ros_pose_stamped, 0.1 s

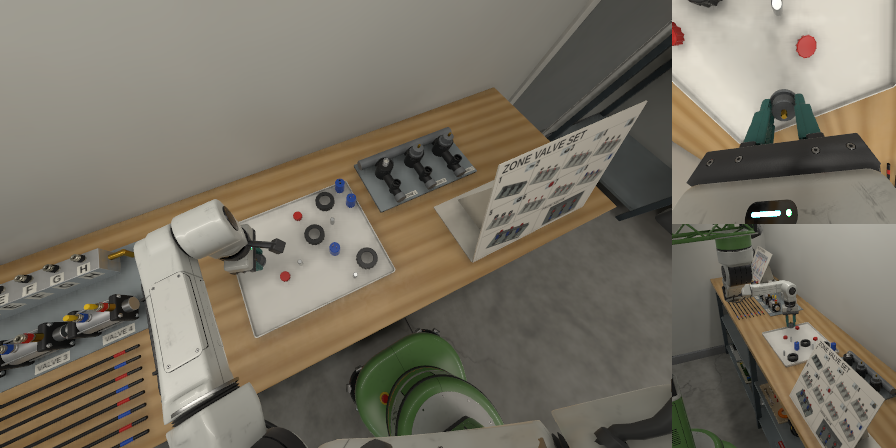R 701 287 69, 0 0 -100, -94 34 0, 31. Base. Head -28 68. Camera 493 168 629, 33 -18 -93, -47 -88 0
pose: {position: {x: 0.7015, y: 0.2867, z: 0.0694}, orientation: {x: 0.575, y: -0.818, z: -0.001, w: 0.001}}
gripper: {position: 0.0311}
base: {forward: 0.0000, left: 0.0000, turn_left: 0.000}
head: {pan: -0.490, tilt: 1.187}

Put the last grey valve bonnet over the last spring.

pose: {position: {x: 0.7036, y: 0.2756, z: 0.0830}, orientation: {x: 0.576, y: -0.818, z: -0.001, w: 0.000}}
gripper: {position: 0.0004}
base: {forward: 0.0000, left: 0.0000, turn_left: 0.001}
head: {pan: -0.490, tilt: 1.185}
